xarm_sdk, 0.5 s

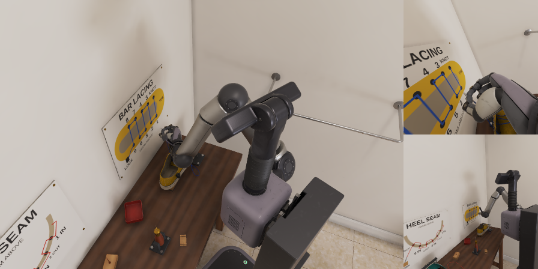R 516 -27 273, 93 22 -29, 23 -97 -1, 0, tips 13 34 90, 16 43 91, 5 37 53, -8 36 47. Base. Camera -161 426 1098, 48 -49 -73, -71 -71 0
arm.set_servo_cartesian([515.5, -27.2, 273.3, -178.0, -73.3, 11.2])
arm.set_gripper_position(0)
arm.move_thumb(13.5, 34.0, 90.0)
arm.move_index(16.3, 42.7, 91.4)
arm.move_middle(5.2, 37.4, 53.3)
arm.move_ring(-8.3, 35.6, 46.8)
base.move(0.0, 0.0, 0.0)

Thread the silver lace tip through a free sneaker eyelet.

arm.set_servo_cartesian([497.9, -12.4, 397.5, 29.1, -86.6, 161.7])
arm.move_thumb(18.9, 53.8, 73.8)
arm.move_index(20.6, 23.4, 74.1)
arm.move_middle(5.2, 37.5, 53.3)
arm.move_ring(-8.3, 35.7, 46.7)
base.move(-0.2, -0.1, 0.0)
